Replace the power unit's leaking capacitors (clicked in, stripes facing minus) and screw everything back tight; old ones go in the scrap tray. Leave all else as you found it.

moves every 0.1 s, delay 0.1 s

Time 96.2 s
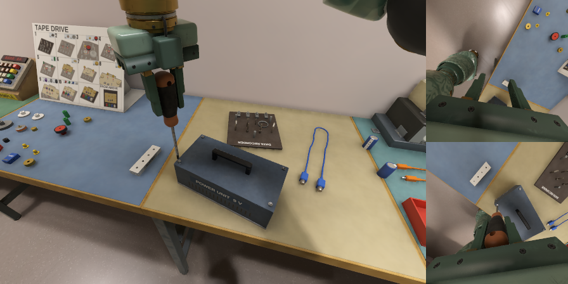C543 R481550316499600500585500553032e547504286 L410539303501600500500500600050e373517251 E500543

R500499500500556500500
R501500500500556500500
R501500499499556500500
R501499499499556500500
R500499500499556499500
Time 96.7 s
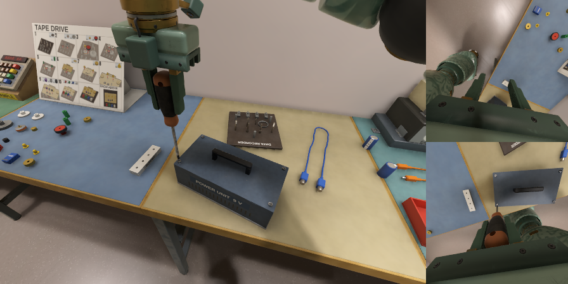C543 R481550316499600500590501457032e547506287 L410539303500600500500500600050e373516251 E500543

R500499500500556499500
R501500499500556500500
R501500499500556500500
R501499499499554500500e501507503
R500499500499545500500
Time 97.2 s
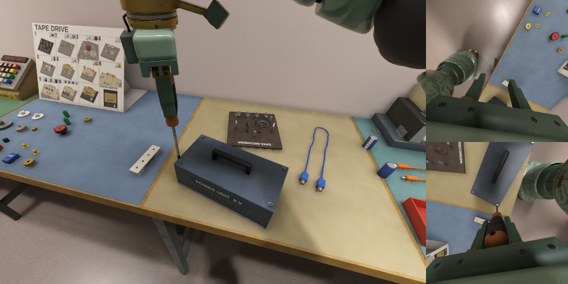C543 R481550316500600500521500402032e547507288 L410539303500600500500500600050e373516251 E500543

R500499499500533500500
R501499499500518500500
hold
hold
hold
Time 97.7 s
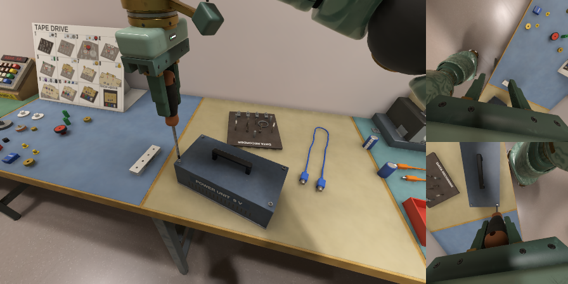C543 R481550316500600500471500404032e547509289 L410539303500600500500500600050e373516251 E500543

R500501499
R500503499
R500505499
R500506500500499500500
R500504500500489500500
R500502499500476500500
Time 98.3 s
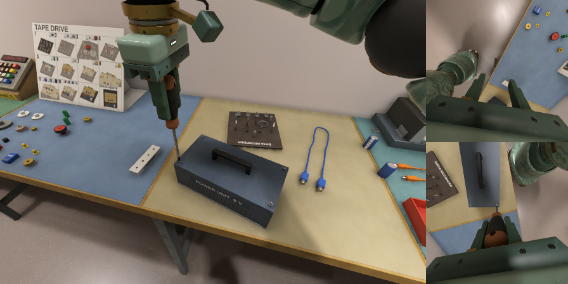C543 R481552316500600500472500404032e548510290 L410539303501600500500500600050e373516251 E500543

R500502499501460500500
R500502499501449500500
R500502500500443500500
R499502500500442500500
R499502499501441500500
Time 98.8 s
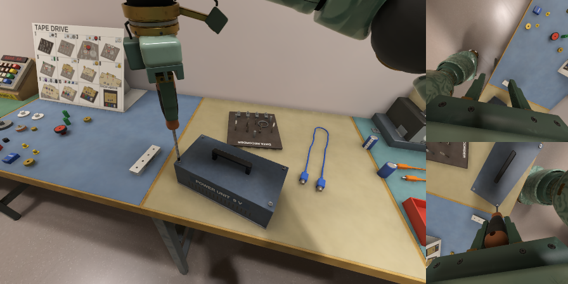C543 R481552316499600500542500409032e548509289 L410539303500600500500500600050e373516251 E500543

R499502499501441500500
R500502499501442500500
R500502499500442500500
R500502499500441500500
R500502499500441500500
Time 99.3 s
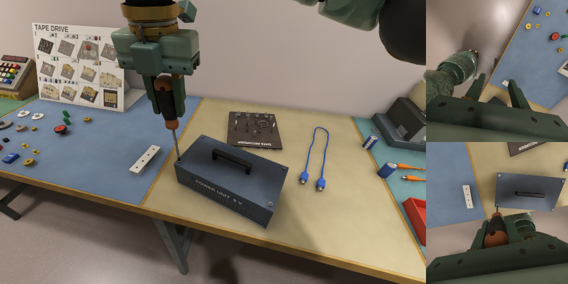C543 R481552316500600500598500480032e547506288 L410539303501600500500500600050e373516251 E500543

R500502499501442500500
R500502499501442500500
R500502500500441500500
R500502500500441500500
R500502500500441500500
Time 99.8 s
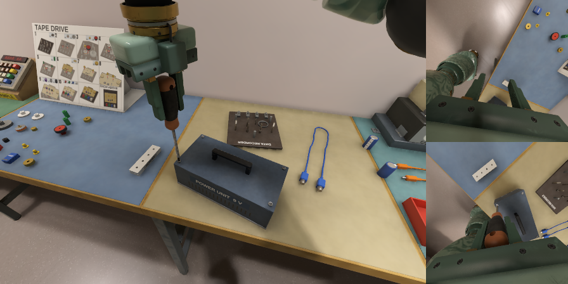C543 R481552316500600500567500574032e547505287 L410539303500600500500500600050e373516251 E500543

R500502499501443500500
R500502499501453500500
R500502500500466500500
R500501500499481500500
hold
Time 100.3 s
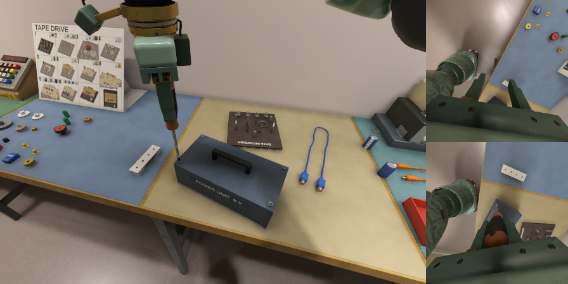C543 R481552315500600501480500598032e547504286 L410539303500600500500500600050e373516251 E500543

hold
hold
R500499499
R500496499
R500492499
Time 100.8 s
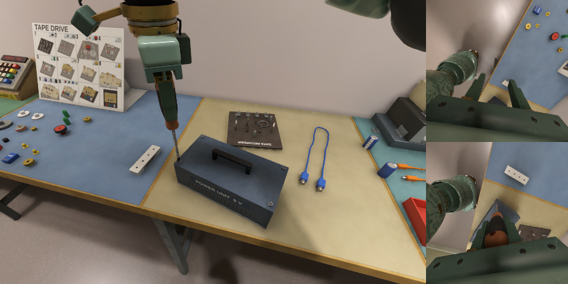C543 R481552315500600500469500595032e547504286 L410539303501600500500500600050e373516251 E500543

R500489499
R501489499
R501490500
R501493501500503500500
R502496502500510500500
